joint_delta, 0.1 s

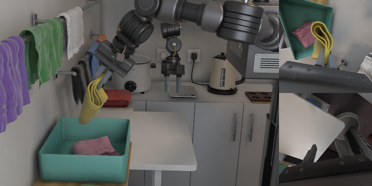R joints 91 39 -107 135 -59 -12 51, 370 -160 130, 0 31 -95, -77 -61 -19, 60. L joints 112 61 -102 90 -64 0 19, 641 462 335, 56 -12 -82, 80 -16 57, 10. Torso joints 837. Base. Camera 497 1540 645, 2 -95 -30, -100 -2 1

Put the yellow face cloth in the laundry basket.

R500500500499500501499500 L465481493437546545405495
